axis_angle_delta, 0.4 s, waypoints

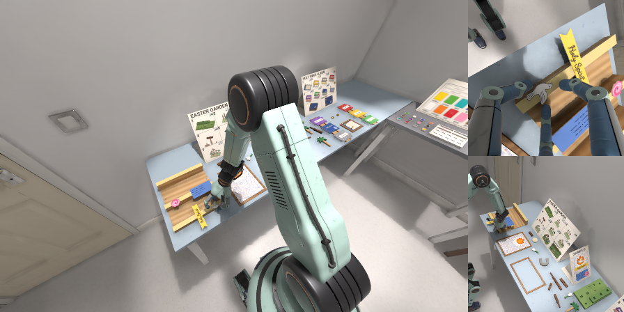R 368 97 31, -3 41 -91, 81 54 22, 50, tips 0 -33 146, 29 16 147, -29 16 147. Base. Camera 40 172 734, 58 -32 -75, -48 -88 0

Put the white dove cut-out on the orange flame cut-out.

position: 0.0 0.0 0.0; rotation: 0.21 0.95 0.24 0.1; gripper: 3.5; thumb: 0.0 1.0 0.0; index: -0.6 -0.3 0.0; middle: 0.6 -0.4 0.0
